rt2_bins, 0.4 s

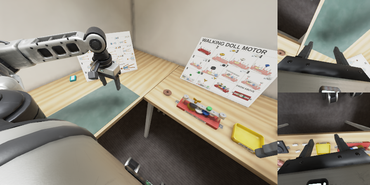R 339 -254 949, 0 0 -100, -1 100 0, 69. L 330 341 948, 8 4 -100, -16 99 3, 70. Base. Head 32 46. Camera 108 43 1251, 59 37 -72, 53 -85 0

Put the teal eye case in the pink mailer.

0 128 128 128 128 128 128 96 119 202 127 136 110 163 94 128 128 128 128 128
